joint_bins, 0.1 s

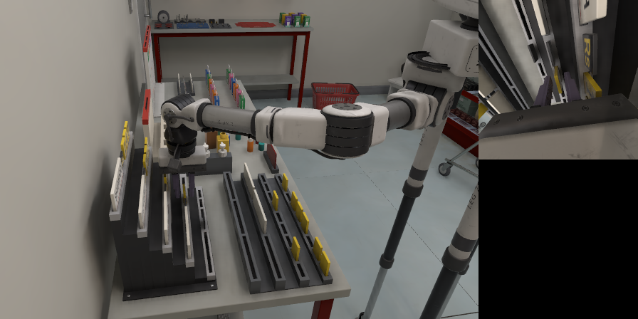R joints -51 96 98 80 82 83 49, 826 119 99, 0 0 -100, 97 23 0, 24. Torso joints 664. Base. Camera 661 870 656, 3 -86 -52, -100 -5 3

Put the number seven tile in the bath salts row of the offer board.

126 132 125 130 125 131 127 56 128 128 128 128
